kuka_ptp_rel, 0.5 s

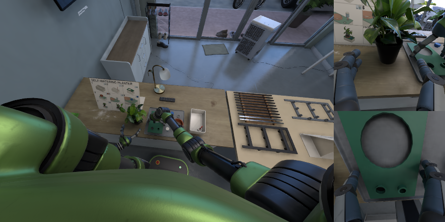R joints -42 22 52 39 -54 110, 444 179 23, -1 0 -100, 7 -100 0, 126, tips 0 -78 144, 12 77 146, -12 76 145. L joints 80 -16 77 63 -110 -28, 334 358 80, 97 0 -26, 0 -100 0, 125, tips 0 71 146, 12 -70 147, -12 -70 146. Torso joints 719. Base. Head 11 62. Camera 96 14 955, 46 9 -88, 19 -98 0

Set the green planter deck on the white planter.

R: PTP_REL {A1 0.01, A2 0.08, A3 -0.16, A4 0.04, A5 0.05, A6 -0.07}
R: SET_thumb({thumb_x 0.0, thumb_y 4.2, thumb_z 0.6})
R: SET_index({index_x 0.0, index_y -6.1, index_z 0.6})
R: SET_middle({middle_x 0.0, middle_y -6.4, middle_z 1.5})
L: GRIP(124.4)
